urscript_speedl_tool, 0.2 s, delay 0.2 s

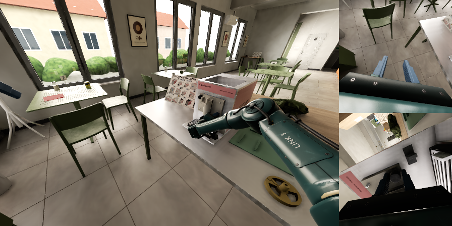R 288 372 596, 75 0 66, -13 98 15, 33. L -471 115 303, -13 77 63, 98 0 20, 43. Base. Camera 528, 0 50 86, 100 0 0

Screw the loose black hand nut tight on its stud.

speedl(in_tool([-0.001, 0.001, -0.001, -0.01, 0.00, 1.61]), a=5) # right
rq_move(254) # right
speedl(in_tool([0.000, 0.000, 0.000, 0.00, 0.00, 0.00]), a=5) # left
rq_move(155) # left
set_base([0.000, 0.000, 0.00])
